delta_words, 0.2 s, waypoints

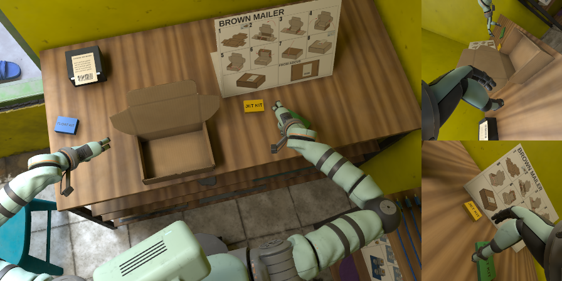R 244 1209 471, 4 98 18, -28 -16 95, 81, tips 13 -8 104, 17 86 105, 3 86 105. L -315 1111 339, -2 93 38, -87 17 -46, 31, tips 12 -17 104, 17 -61 105, 3 -61 105. Base. Camera 1296, 1 95 31, 100 -2 0

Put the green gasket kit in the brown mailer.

R right 1 down 1 tipaway 0t500500500i500500500m500500500 L right 0t500500500i500500500m500500500 B500500500
